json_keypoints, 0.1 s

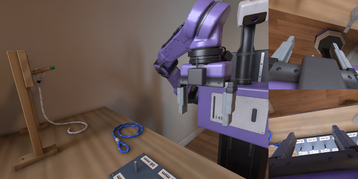R 488 5 145, 0 0 -100, 0 100 0, 92. L 443 364 155, 0 0 -100, 0 -100 0, 94. Base. Camera 805 132 284, -62 -75 -21, -76 65 -8
{"right": {"points": [487.6, 4.7, 265.1, 487.6, -51.0, 144.9, 488.1, 61.3, 145.4]}, "left": {"points": [442.9, 364.4, 274.8, 442.9, 307.4, 154.9, 442.9, 421.4, 154.8]}, "base": [0.0, 0.0, 0.000]}

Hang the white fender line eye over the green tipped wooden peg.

{"right": {"points": [491.2, -25.8, 269.6, 492.2, -53.1, 147.2, 499.3, 18.8, 152.7]}, "left": {"points": [443.1, 364.2, 274.8, 443.1, 307.2, 154.8, 443.1, 421.2, 154.8]}}
